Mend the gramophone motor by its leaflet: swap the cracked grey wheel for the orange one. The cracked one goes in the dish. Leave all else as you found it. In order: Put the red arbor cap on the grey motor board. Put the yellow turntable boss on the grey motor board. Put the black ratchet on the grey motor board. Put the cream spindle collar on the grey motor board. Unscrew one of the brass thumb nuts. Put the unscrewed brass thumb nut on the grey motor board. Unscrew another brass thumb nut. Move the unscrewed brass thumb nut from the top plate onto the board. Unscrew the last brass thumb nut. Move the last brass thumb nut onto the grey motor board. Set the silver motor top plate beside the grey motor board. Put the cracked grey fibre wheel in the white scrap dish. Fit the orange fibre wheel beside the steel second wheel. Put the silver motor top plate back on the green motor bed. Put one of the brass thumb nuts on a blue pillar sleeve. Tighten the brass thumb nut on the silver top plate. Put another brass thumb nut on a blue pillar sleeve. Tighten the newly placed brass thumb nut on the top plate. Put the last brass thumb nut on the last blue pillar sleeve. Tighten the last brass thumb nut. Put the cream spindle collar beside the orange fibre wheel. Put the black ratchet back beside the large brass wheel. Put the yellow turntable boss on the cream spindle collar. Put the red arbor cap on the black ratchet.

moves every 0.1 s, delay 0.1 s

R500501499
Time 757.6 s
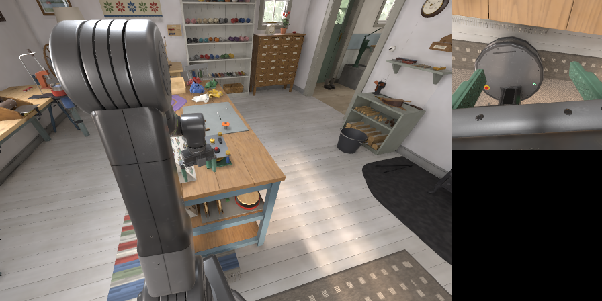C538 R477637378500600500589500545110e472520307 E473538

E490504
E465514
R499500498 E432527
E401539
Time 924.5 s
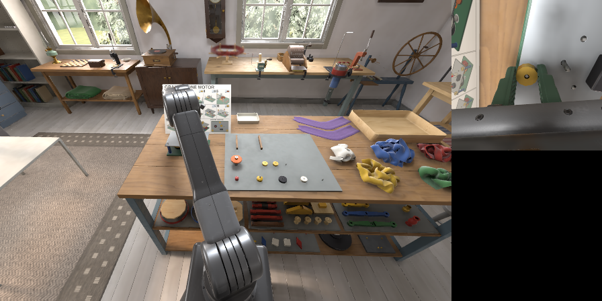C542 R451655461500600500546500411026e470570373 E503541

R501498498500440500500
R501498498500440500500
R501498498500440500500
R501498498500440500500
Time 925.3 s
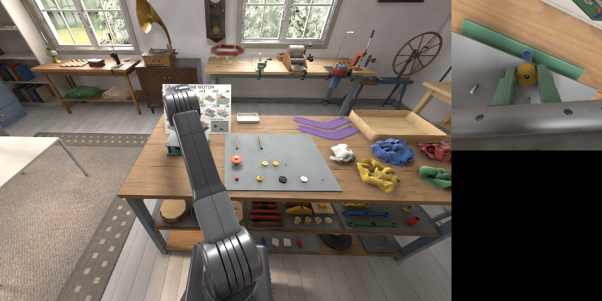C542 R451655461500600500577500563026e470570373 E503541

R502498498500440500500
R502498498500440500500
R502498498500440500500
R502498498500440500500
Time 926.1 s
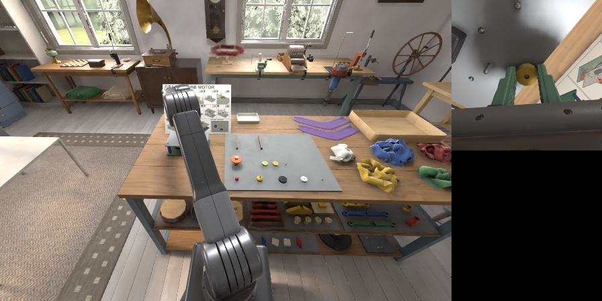C542 R451655461500600500422500563026e470570373 E503541

R502498499500441500500
R502498499500448500500
R502498499500458500500
R502498499500475500500
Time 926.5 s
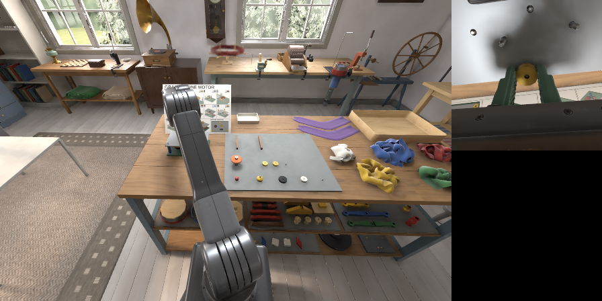C542 R451655460500600500400500492026e470570373 E503541

hold
hold
R501498500500500500500
hold
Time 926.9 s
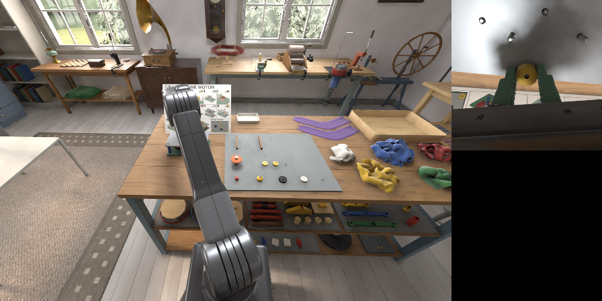C542 R451655460500600499401500484026e470570373 E503541

hold
R501498500501500500515
R501498500501500500509
hold
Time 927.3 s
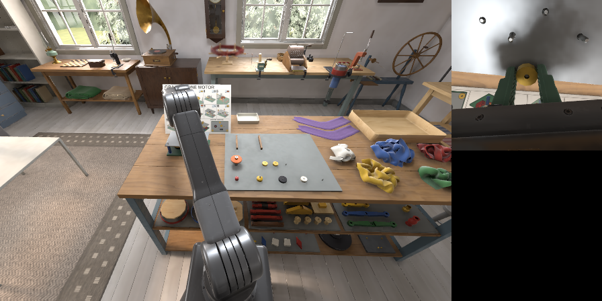C542 R451655461500600500401500483026e470570373 E503541

R501498500500501500500
R501499498500504500500
R501500498500517500500
R501499499500533500500
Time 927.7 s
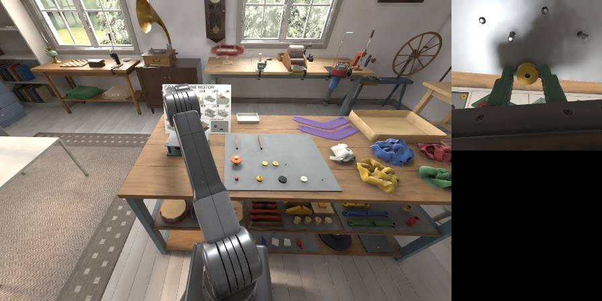C542 R451654461500600500400500494035e470570373 E503541

R501499499500547500500
R501499499500556500500
R500499499500559500500
R500499499500560500500
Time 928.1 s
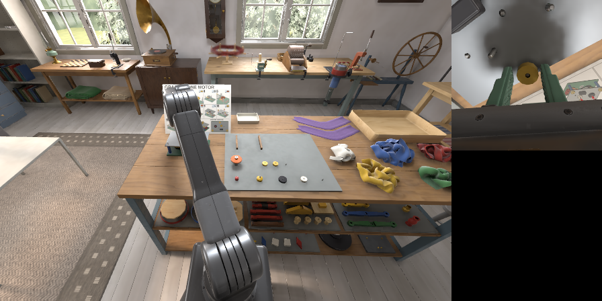C542 R451655461500600500424500565035e470570373 E503541

R501499499500560500500
R501499499500560500500
R501499499500560500500
R501499499500560500500
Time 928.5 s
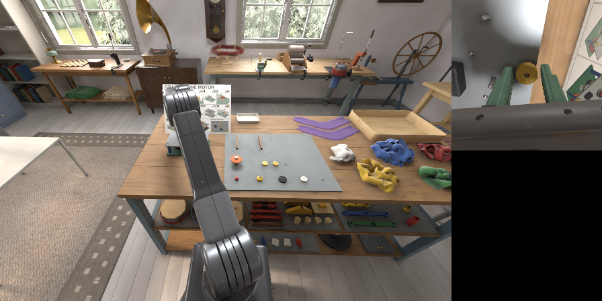C542 R451655461500600500503500600035e470570373 E503541

R501498499500560500500
R501499499500560500500
R501499499500560500500
R501499499500560500500
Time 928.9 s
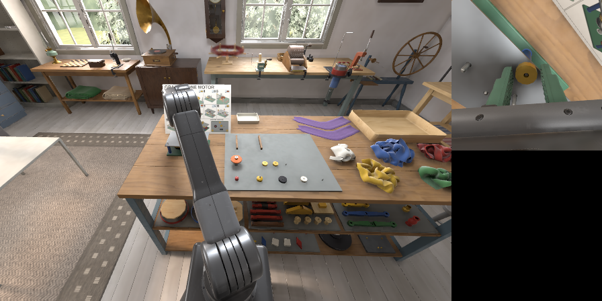C542 R451655461500600500579500561035e470570373 E503541

R501499499500560500500
R500499499500560500500
R500499499500560500500
R501499499500560500500
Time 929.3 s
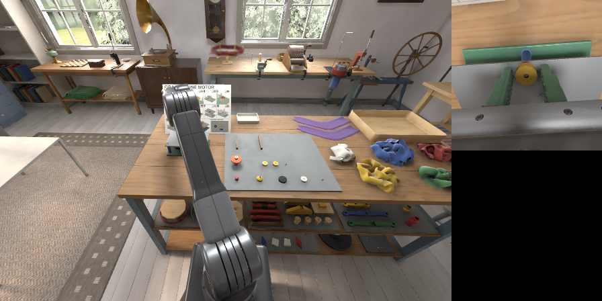C542 R451655461500600500597500477035e470571373 E503541

R501499499500560500500
R501499499500560500500
R501499498501560500500
R501499498501558500500
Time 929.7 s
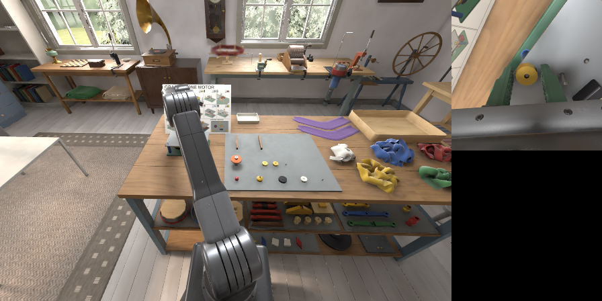C542 R451655461501600500543500410035e470570373 E503541

R501498499500552500500
R501499500500542500465
R501499499500525500500
hold
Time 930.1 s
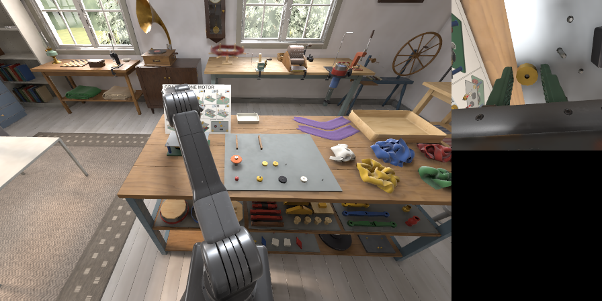C542 R451655461501600500484500401035e469571373 E503541

hold
hold
R501499499
R501499499500497501500
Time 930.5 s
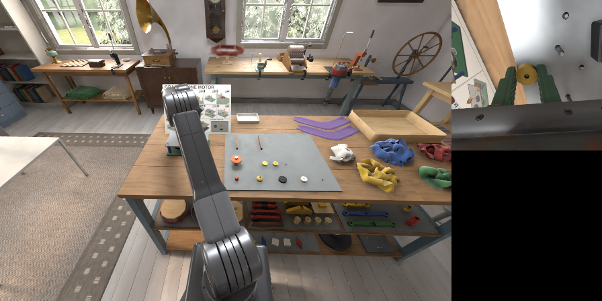C542 R451655461501600500483500401026e469571373 E503541

R501499499500483501500
R501499499500467500500
R501499499500453500500
R501499499500444500500
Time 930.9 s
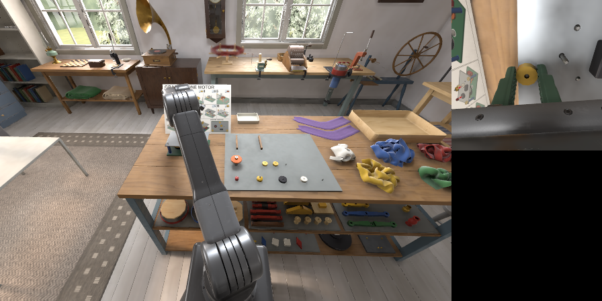C542 R451654461500600500527500404026e470570373 E503541

R501499498500441500500
R501499498500440500500
R501499498500440500500
R501499498500440500500
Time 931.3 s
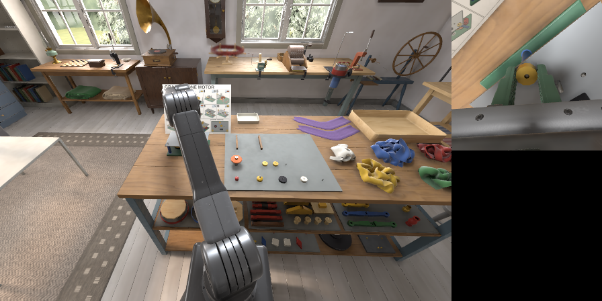C542 R451654461500600500591500459026e470570373 E503541

R501499498500440500500
R501499498500440500500
R501499498500440500500
R502499498500440500500
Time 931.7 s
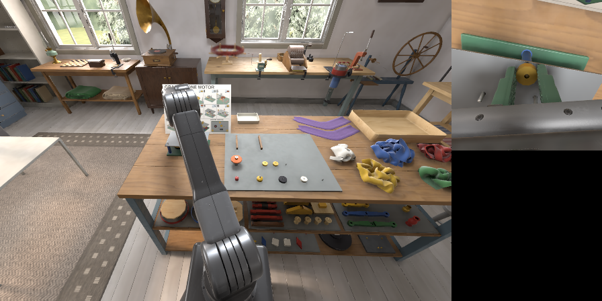C542 R451654461500600500589500545026e470570373 E503541

R502499498500440500500
R502499498500440500500
R502499498500440500500
R502499498500440500500
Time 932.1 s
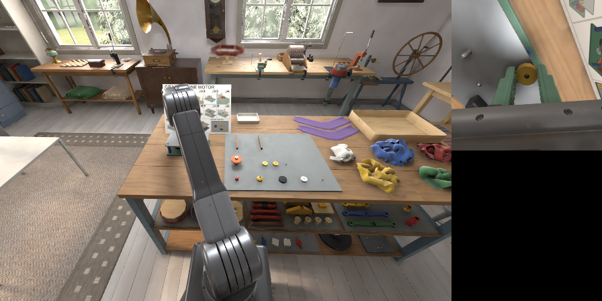C542 R451654461500600500522500598026e470570373 E503541

R502499498500440500500
R502499499500440500500
R502499499500440500500
R502499499500440500500
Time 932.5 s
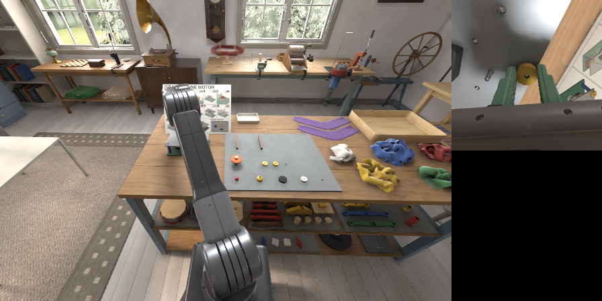C542 R451654461499600500438500578026e470570373 E503541

R502499499500440499500
R502499499500442500500
R501499499500448500500
R501499499500457500500
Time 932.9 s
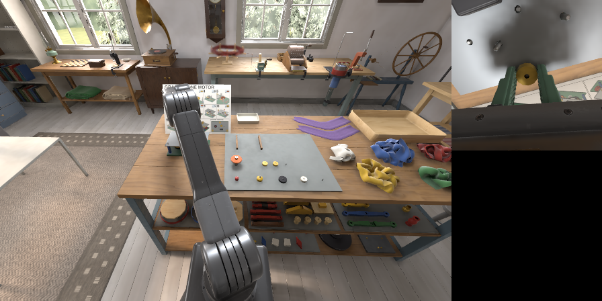C542 R451654461500600500400500506026e470570373 E503541

R501497499500475500500
R501496499500491500500
hold
hold
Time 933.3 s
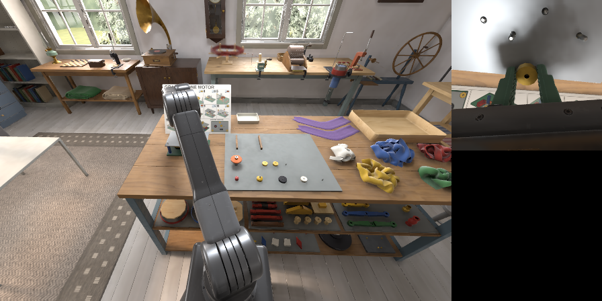C542 R451654461500600500401500484026e470570373 E503541

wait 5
R501493499
R502486498
R509481496
R518480492
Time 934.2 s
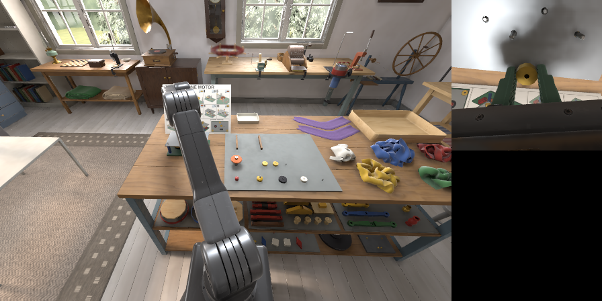C542 R452650460500600500401500484026e471568372 E503541

R533483487500503500500
R544488483500506500500
R546492482500512500500
R540494484500519500500
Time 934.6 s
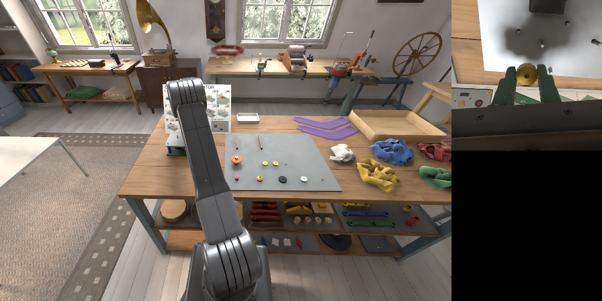C542 R466644455500600500401500490026e480556367 E503541

R535496486500530500500
R532497487500540500500
R534498487500544500500
R536498486500544499500
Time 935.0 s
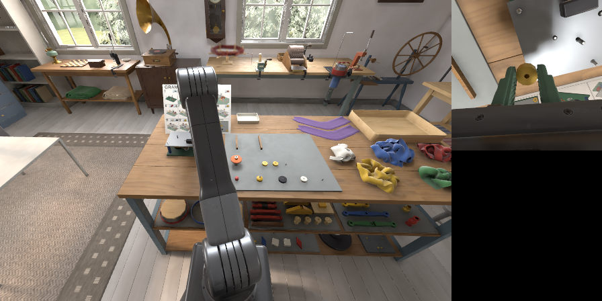C542 R481643449499600500407499538026e487549363 E503541

R541498484499544499500
R544498482500543500500
R548498481500541500500
R550498480500539500500
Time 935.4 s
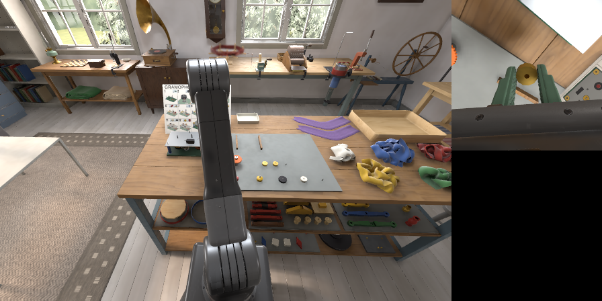C542 R498643442500600500449500586026e496543358 E503541

R551499480500538500500
R550499480500537500500
R550499480499537499500
R550499480499537499500
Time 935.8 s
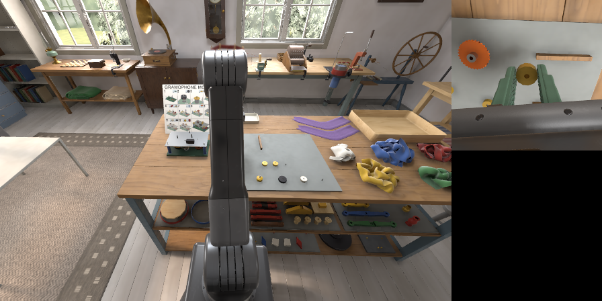C542 R520643434499600500503500600026e506538354 E503541

R550500480500539500500
R549500481500541500500
R545500482500542499500
R541501483500543499500
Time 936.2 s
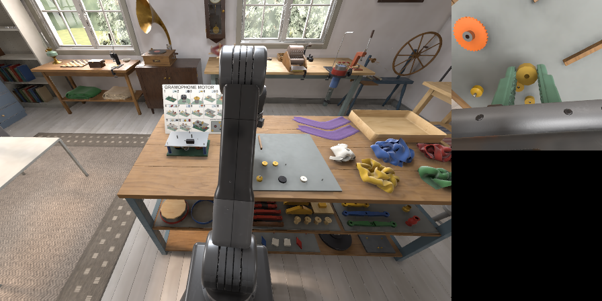C542 R541643426499600500558500581026e515536351 E503541

R536501485500544500500
R533502487500545500500
R531503488500545500500
R531504487500542500500
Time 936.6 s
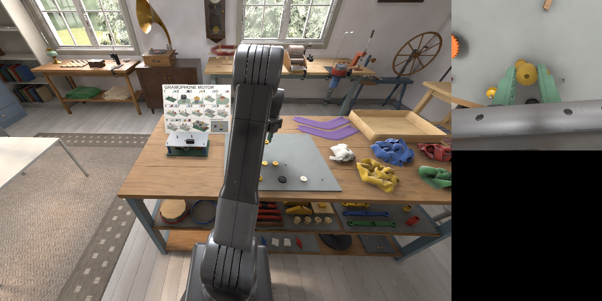C542 R556644420500600500596500529026e522536349 E503541

R536506485500527499500
R542510483
R542517483
R537522485500500500500
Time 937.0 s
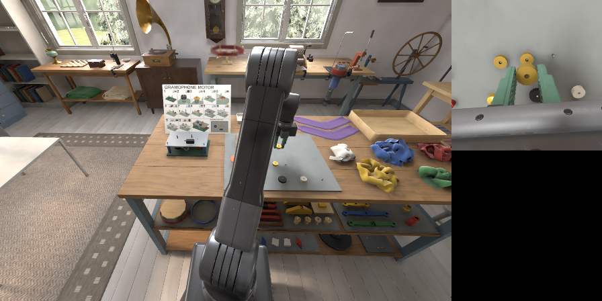C542 R573648414500600500600500497026e531539350 E503541

R523521490
R510515495
R502508498
hold
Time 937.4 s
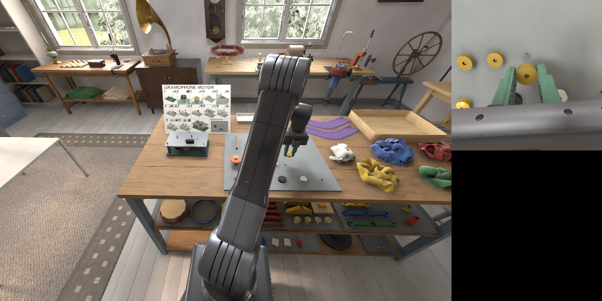C542 R581656411500600500600500497026e536542352 E503541

hold
hold
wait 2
R497499500
hold
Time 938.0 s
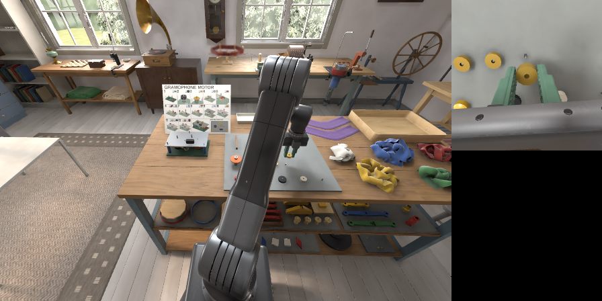C542 R581657411500600500600500497026e536542352 E503541

hold
hold
R499504499
R499510500
R499519500
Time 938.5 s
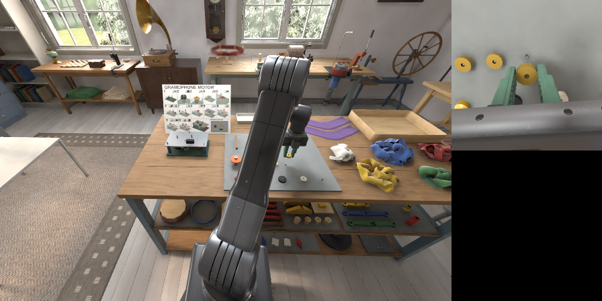C542 R581658411500600500600500497026e536543353 E503541

R499523500
R500521499
R500515499
R499509499
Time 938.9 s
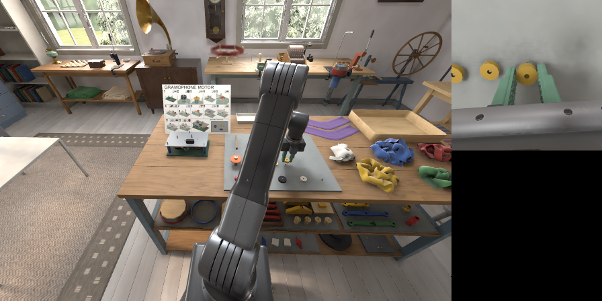C542 R581667411500600500600500497026e538547356 E503541

R499507499
R499507500
R499507500
R499504499
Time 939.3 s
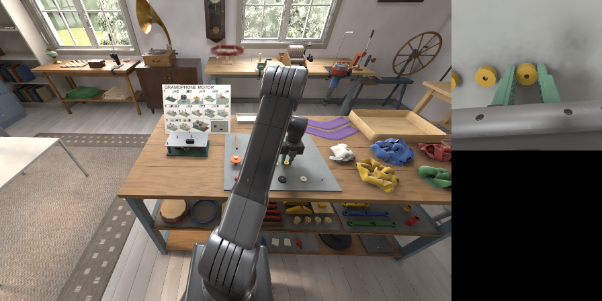C542 R581671411500600500600500497026e539549358 E503541

hold
hold
R499500499500500500516
hold
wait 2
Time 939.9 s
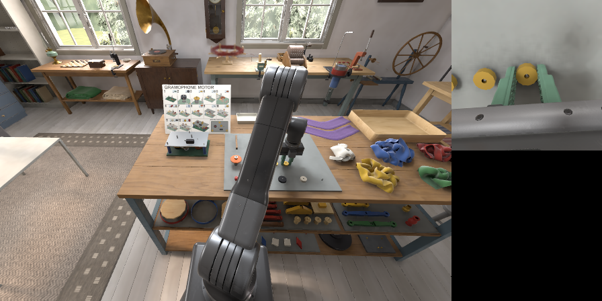C542 R581671411500600500600500497032e539549358 E503541

hold
hold
R499495499
R499489499
R496478500
